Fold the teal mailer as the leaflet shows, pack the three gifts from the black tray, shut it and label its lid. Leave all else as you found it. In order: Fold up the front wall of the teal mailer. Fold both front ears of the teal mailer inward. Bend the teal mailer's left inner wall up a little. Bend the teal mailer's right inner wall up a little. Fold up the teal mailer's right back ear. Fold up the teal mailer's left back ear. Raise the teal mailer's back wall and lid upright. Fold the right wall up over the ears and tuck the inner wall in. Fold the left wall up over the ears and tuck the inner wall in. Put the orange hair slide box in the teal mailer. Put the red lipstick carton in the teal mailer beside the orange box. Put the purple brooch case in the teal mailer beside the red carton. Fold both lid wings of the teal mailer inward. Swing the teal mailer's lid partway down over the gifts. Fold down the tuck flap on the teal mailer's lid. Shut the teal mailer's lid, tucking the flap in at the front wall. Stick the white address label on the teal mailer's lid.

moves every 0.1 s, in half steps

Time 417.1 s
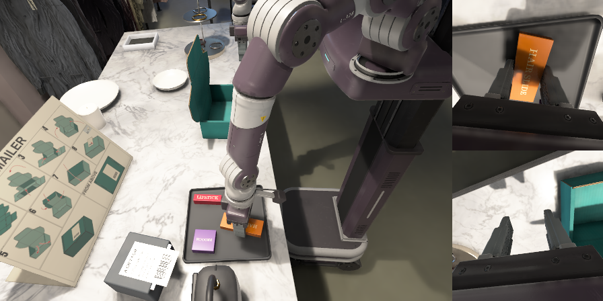C547 R504630498500600501488501401051e532509491 L495665335499600499473499404043e516542348

L504498501500500500497
hold
L502498501500500500497
hold
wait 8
L504476501
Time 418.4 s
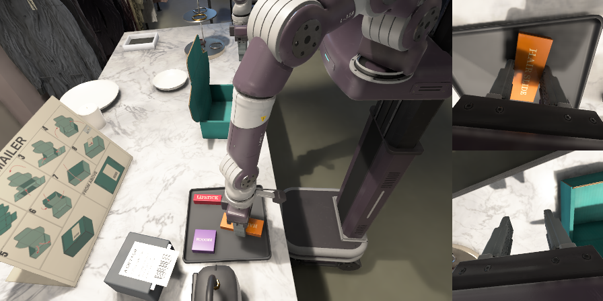C547 R504630498500600501488501401051e532509491 L495665335500600500473499404041e516542348

L503454503
L500430506
L498420518500498500500
L489426545500496500500
L482440574500494500500
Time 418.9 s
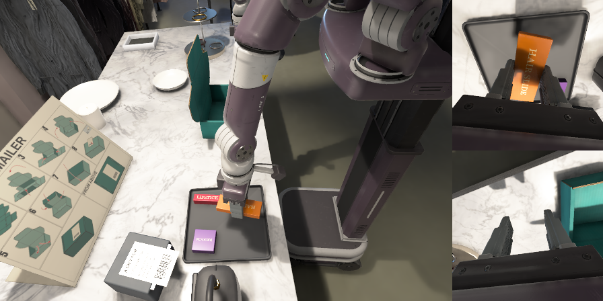C547 R504630498500600501488501401051e532509491 L494648341499600499475499403041e518527353

L474454599501494503500
L470464616501492504500
L470470623501492503500
L469470625503492503500
L474470624503492503500
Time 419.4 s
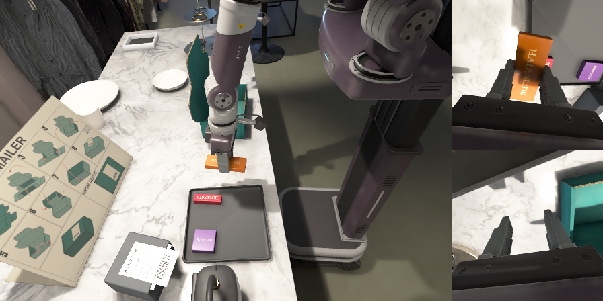C547 R504630498500600501488501401051e532509491 L486639371496600499482498402041e516518374

L476472625503492503500
L485476628501494503500
L495480631502494501500
L505486630503496499500
L514492631503498497500
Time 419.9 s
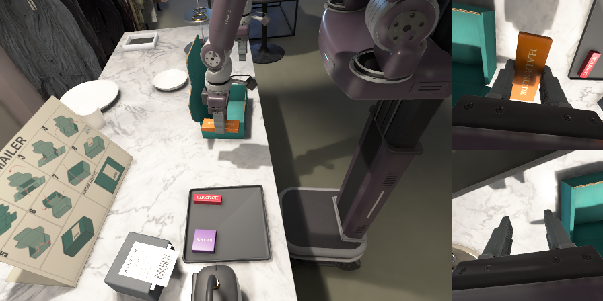C547 R504630498500600501488501401051e532509491 L484634404496600498487498401041e518515396

R503498499 L519494628503498497500
L523496628503498497500
L522496623503498497500
L523498615501498496500
L518496592
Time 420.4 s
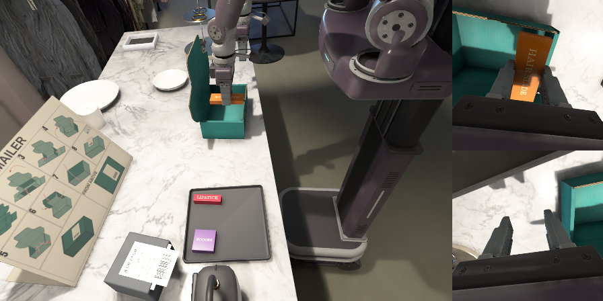C547 R504630498500600501488501401051e533509491 L489633435499600498489498401041e522517415

L513498561
L507498530503500499500
hold
hold
hold
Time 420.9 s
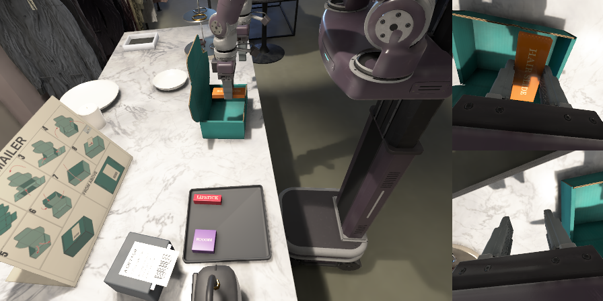C547 R504630498500600501488501401051e533509491 L490633440500600499489499401041e523518420

hold
L502498501
L493506496
L480520485502500501500
L470542477
L466568476503498499500
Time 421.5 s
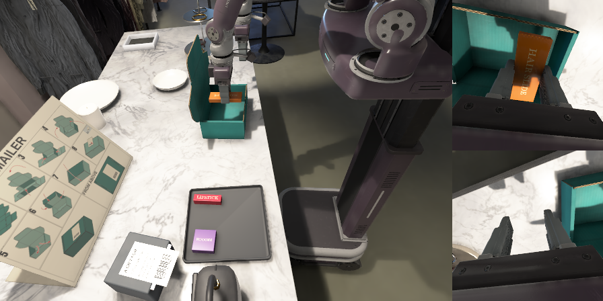C547 R504630498500600501488501401051e533509491 L486638438500600500489500401041e520522419

L473586480
L487588489
L497576495
L503554499
L504536499
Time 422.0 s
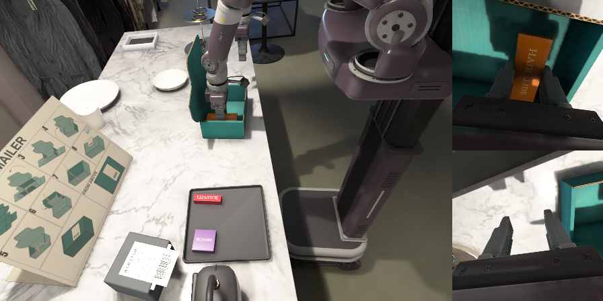C547 R504630498500600501488501401051e533509491 L482658436501600500490500400041e512540419

L503530499
L503530497
L501528498
L503520499
L503508499
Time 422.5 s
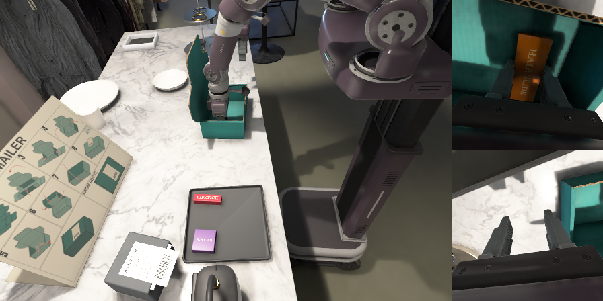C547 R504630498500600501488501401051e533509491 L482665436501600500490500400042e511547420

hold
L503500499
hold
L503500499500500500505
hold
hold
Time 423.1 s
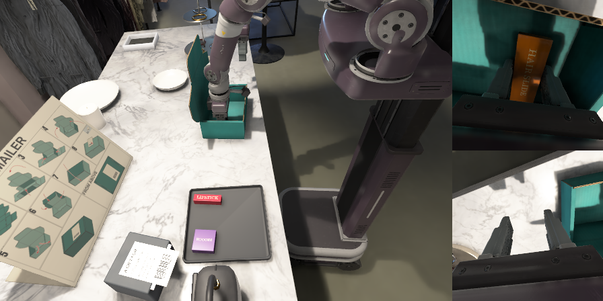C547 R504630498500600501488501401051e533509491 L482666436501600500490500401046e511547420

hold
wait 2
L501490498
L501472498
L503448499
L503426499
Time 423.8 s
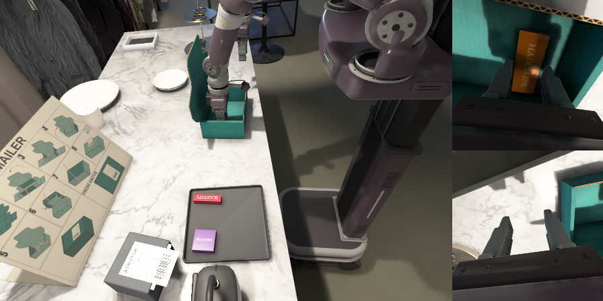C547 R504630498500600501488501401051e533509491 L482660436500600500490500400046e512542420

L503412499
L503408499500500500500
L503420499
L503440499
L501464485
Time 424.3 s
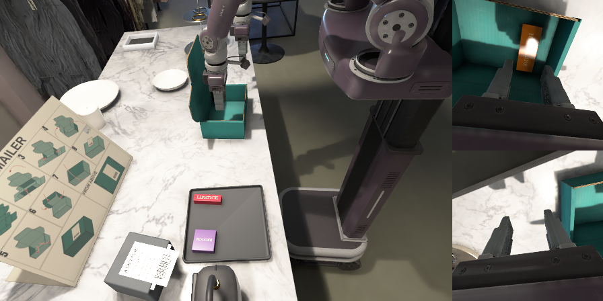C547 R504630498500600501488501401051e533509491 L482639436500600501490501401046e517525417

L499482464500500500500
L499490432499500502500
L500490397499500504500
L500488372501500504500
L500488361501500504500
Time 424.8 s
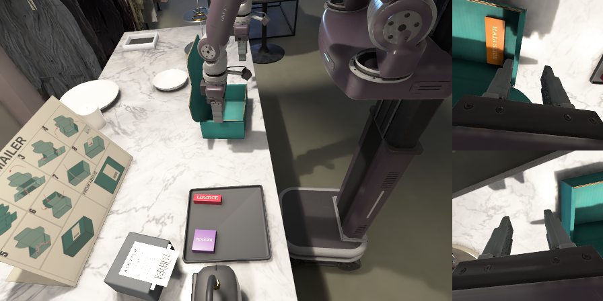C547 R504630498500600501488501401051e533509491 L481636412497600501490501401046e517519405

L495492357499500504500
L490498358
L483508360498500499497
L476522362
L470530368497500497497
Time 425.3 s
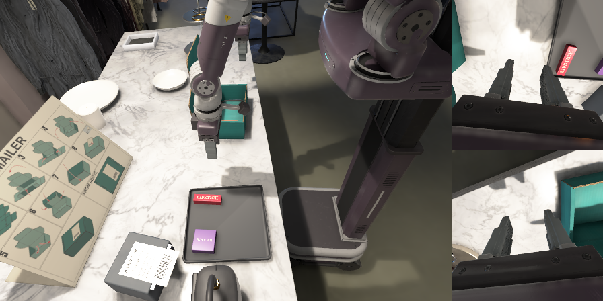C547 R504630498500600501488501401051e533509491 L477639376497600502490502401041e514520381

L468534374497500497500
L472530394497500497497
L480522422497498497500
L489512456
L497504482
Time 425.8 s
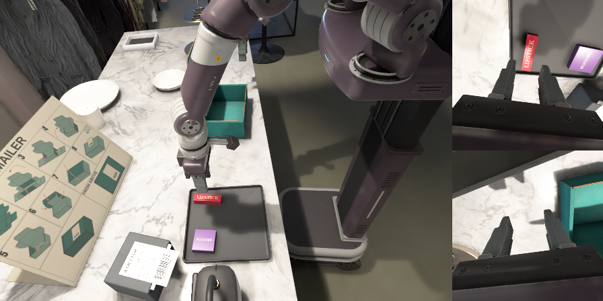C547 R504630498500600501488501401051e533509491 L471645356500600501491501400038e510530367

hold
hold
hold
L501518503
L501540503500502500500
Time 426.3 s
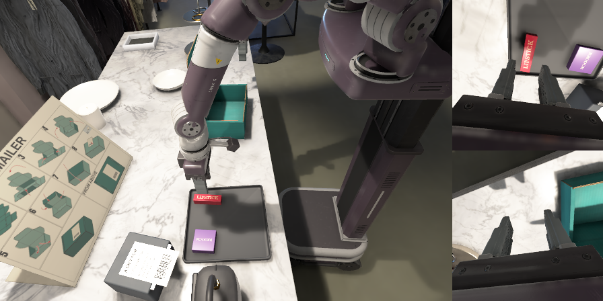C547 R504630498500600501488501401051e533509491 L471648356500600500491500400038e509532366

L502554501
L502558501
L504552501
L504544501
L502538501
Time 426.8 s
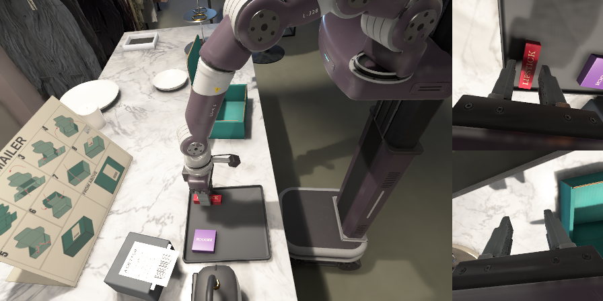C547 R504630498500600501488501401051e533509491 L471660356500600500490501401038e506544365

L502532501
L502518501
hold
hold
L502498501500500500497
L502498501
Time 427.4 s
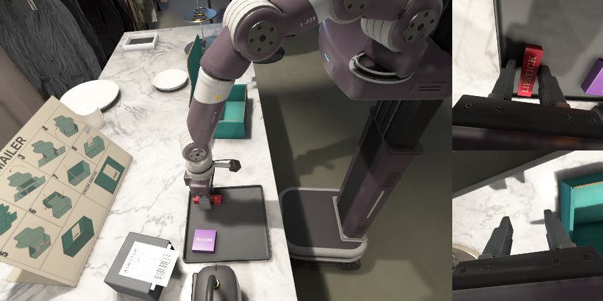C547 R504630498500600501488501401051e533509491 L471665356500600500490500401037e506548365

hold
L502498501499500502497
hold
L502498501500500500497
hold
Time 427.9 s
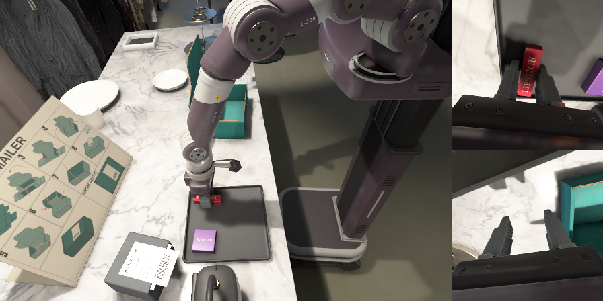C547 R504630498500600501488501401051e533509491 L471665356500600500490500401029e506548365

L502498501500500500497
hold
L502496501500500500497
hold
L502498501500500500497
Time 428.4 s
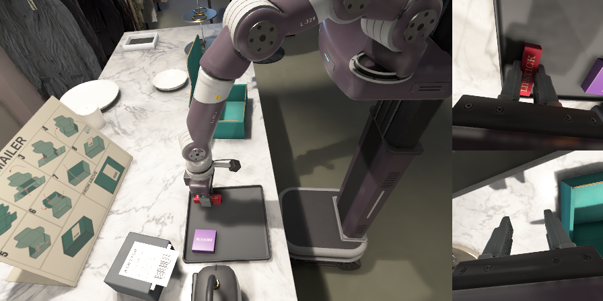C547 R504630498500600501488501401051e533509491 L471665356500600500490500401023e506548365

hold
L502498501500500500497
hold
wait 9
L504478501
L504454501
